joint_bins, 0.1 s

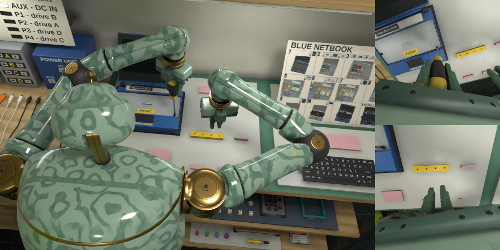R joints 113 66 -79 130 146 -125 99, 411 -272 973, 5 1 -100, 17 -99 0, 13. L joints 118 -15 -79 56 143 -130 88, 506 -124 1023, 1 0 -100, -52 -85 0, 29. Torso joints 207. Base. Camera -251 -205 1842, 60 2 -80, 8 -100 3

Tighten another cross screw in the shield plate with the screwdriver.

128 128 128 128 128 128 128 30 123 126 137 126 126 117 93 1 128 128 128 128
